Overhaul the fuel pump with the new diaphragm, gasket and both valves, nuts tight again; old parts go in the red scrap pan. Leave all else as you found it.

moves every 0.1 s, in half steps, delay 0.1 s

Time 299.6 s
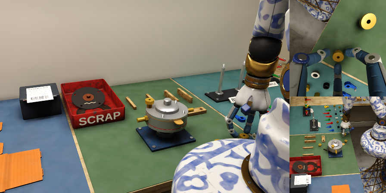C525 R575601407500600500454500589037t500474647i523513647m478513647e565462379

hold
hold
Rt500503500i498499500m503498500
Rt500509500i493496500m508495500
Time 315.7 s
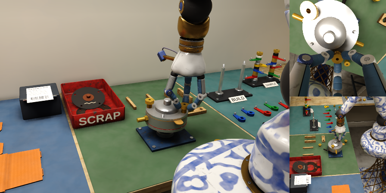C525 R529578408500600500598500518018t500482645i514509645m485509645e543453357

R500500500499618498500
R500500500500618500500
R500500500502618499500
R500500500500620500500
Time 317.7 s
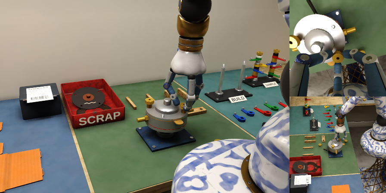C525 R529577408500600501594500467026t500479646i518511646m482511646e535454354

R500498500498382501500t500499500i502501500m498501500
R502500499498382501500t500498501i502501501
R500500500500384500500
R500500500500382500500
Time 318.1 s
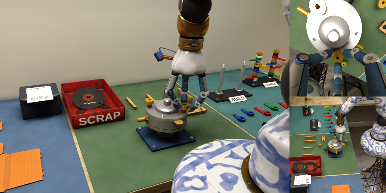C525 R529577408500600500585500552030t500477646i520511646m481512646e540453356

R500500500500382500500m499500501
R500500500500384500500
R500500500498384501500
R500500500498382501500
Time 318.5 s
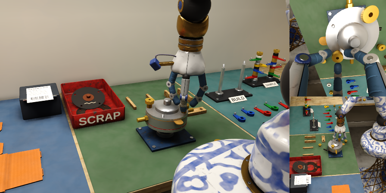C525 R529577408501600501514499599031t500477647i521512647m479512647e544452357

R500500500500382500500
R502498499500382500500
R502498499500382500500
R500500500500382500500
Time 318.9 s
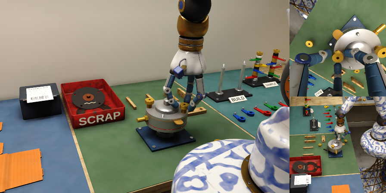C525 R529577408500600501425500566031t500477647i520512647m479512647e549452358

R500500500500384500500
R500500500500384500500
R500500500500382500500
R500500500500382500500
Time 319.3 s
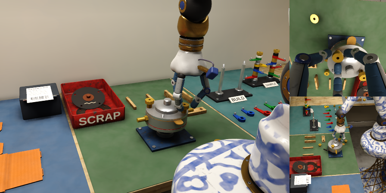C525 R529577408500600501400500495031t500477647i520512647m479512647e551452359

R500500500500384500500
R500500500500384500500e525502512
R500500500500382500500
R501500502500384500500
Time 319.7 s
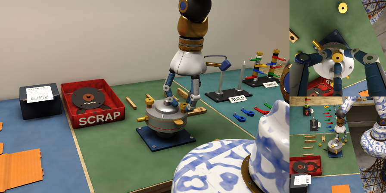C525 R529577408500600500450500414031t500477647i520512647m479512647e557453362

R500498500500382500500
R500498500500384500500
R502502499500384500500
R502504499500390500500e546512523
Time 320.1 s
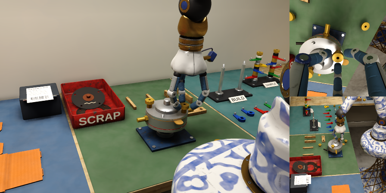C525 R529577408500600500534500406031t500477647i520512647m479512647e562453364

R500500500500430500500
hold
hold
hold
